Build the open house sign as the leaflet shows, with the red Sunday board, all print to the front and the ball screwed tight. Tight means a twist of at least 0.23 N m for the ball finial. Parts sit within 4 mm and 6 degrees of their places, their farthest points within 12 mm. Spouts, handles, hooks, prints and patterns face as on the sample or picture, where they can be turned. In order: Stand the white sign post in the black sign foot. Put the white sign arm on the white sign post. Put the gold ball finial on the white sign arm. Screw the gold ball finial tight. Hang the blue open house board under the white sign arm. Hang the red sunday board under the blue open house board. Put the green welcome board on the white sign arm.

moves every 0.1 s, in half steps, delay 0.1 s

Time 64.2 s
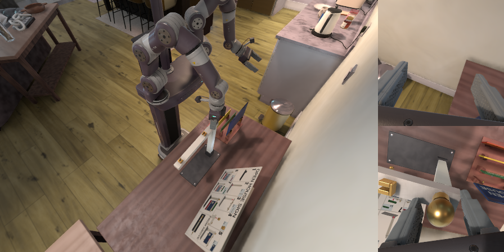C554 R527679380501600501512499599056e482573402 L604667482581550470461510409094e534573494

R498500501499384498500e497506502 Le501500502
R498498501499384498500
R497498500499386498500
R499498498499384498500
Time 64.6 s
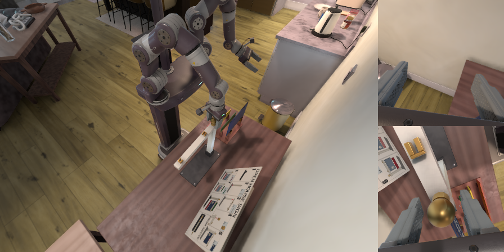C554 R527679380501600501430499572056e481574402 L604667482581550470461510409094e534573494

R499500498500384497500
R498498501500384497500
R498498501498384497500
R498498501498386497500
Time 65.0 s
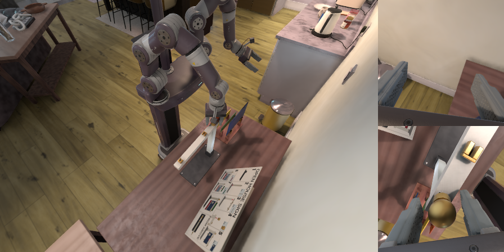C554 R527679380501600502400501490056e481574402 L604667482581550470461510409094e534573494

R497500500499394498500
R497500500499434498500
R499498498500478500500
R500498500500496500500
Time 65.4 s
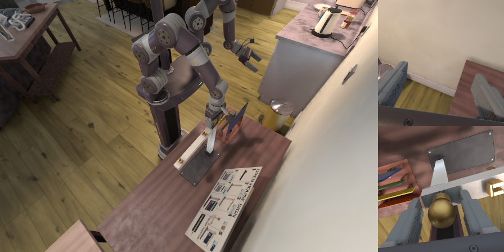C554 R527679380501600501432501427056e481574402 L604667482581550470461510409094e534573494

hold
R497500500502502499460
R497498500502502499460
R497498500500500500460
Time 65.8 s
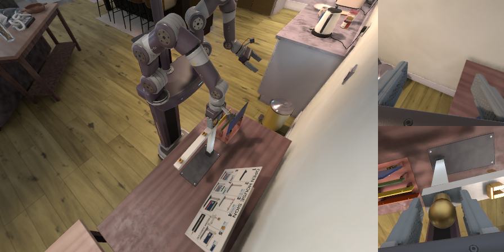C554 R527679380501600502433502426041e481574402 L604667482581550470461510409094e534573494

hold
R498498501500508500500
R498498501500550500500
R498498501500594503500
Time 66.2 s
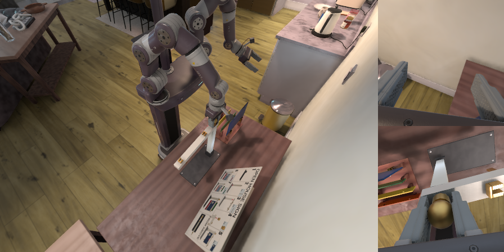C554 R527679380501600502427502432033e481574402 L604667482581550470461510409094e534573494

R497498500500612503500
R497498500500614503500
R497498500500616503500
R497498500501616504500
